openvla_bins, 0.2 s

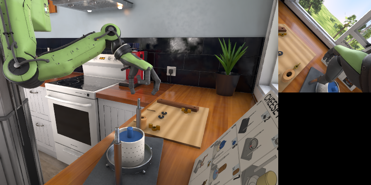R 15 -6 594, 5 98 18, 96 0 -29, 62, tips 15 8 124, 24 85 125, 6 85 125, -10 40 66. Base. Camera 373, 1 -96 -29

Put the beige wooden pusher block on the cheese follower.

129 150 163 120 84 125 164 128 128 128 128 128 128 128 128 128 128 128 128 128 128 128
